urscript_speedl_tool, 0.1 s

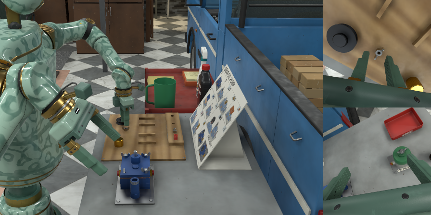R -110 418 719, 68 73 0, -12 12 -99, 110. L -146 719 1487, 1 100 1, 42 1 -91, 31. Base. Camera 763, 0 40 92, 100 -1 0

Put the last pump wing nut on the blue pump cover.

speedl(in_tool([0.000, 0.000, 0.000, 0.00, 0.00, 0.00]), a=5) # right
rq_move(0) # right
speedl(in_tool([0.001, 0.011, 0.047, 0.00, 0.00, 0.04]), a=5) # left
rq_move(183) # left
set_base([0.000, 0.000, 0.00])
